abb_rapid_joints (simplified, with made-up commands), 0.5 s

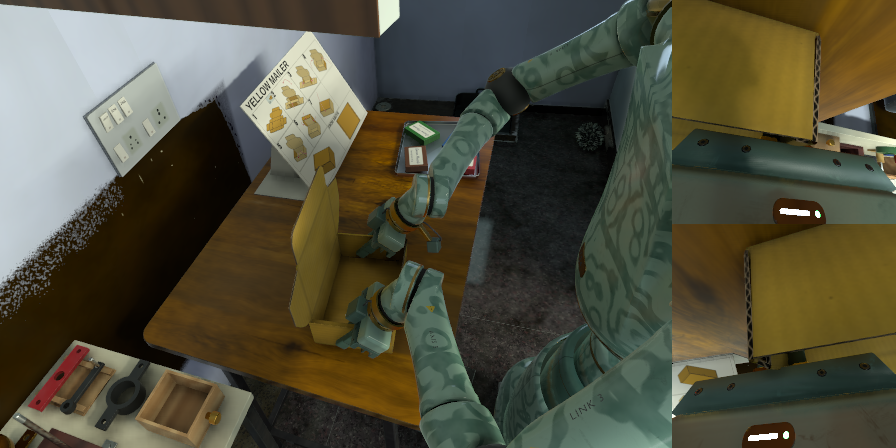R joints 58 23 -87 92 35 -79 100, 536 -61 30, 64 7 -77, -12 99 -1, 10. L joints 46 33 -75 103 34 -90 106, 508 152 26, 62 8 -78, -12 99 1, 9. Torso joints 319. Base. Camera 295 527 730, 32 -64 -70, -93 -33 -13
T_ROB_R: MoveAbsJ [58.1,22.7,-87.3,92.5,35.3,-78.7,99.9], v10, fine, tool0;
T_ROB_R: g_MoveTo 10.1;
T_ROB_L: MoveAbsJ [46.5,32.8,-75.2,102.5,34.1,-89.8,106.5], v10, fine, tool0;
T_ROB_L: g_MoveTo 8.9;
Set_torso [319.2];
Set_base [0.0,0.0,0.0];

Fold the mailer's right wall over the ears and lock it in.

T_ROB_R: MoveAbsJ [57.0,22.4,-88.3,89.9,32.2,-75.4,99.5], v30, fine, tool0;
T_ROB_R: g_MoveTo 9.2;
T_ROB_L: MoveAbsJ [45.7,32.5,-76.3,101.3,30.1,-87.7,107.2], v20, fine, tool0;
T_ROB_L: g_MoveTo 0.0;
Set_torso [317.4];
Set_base [-0.1,0.0,0.0];
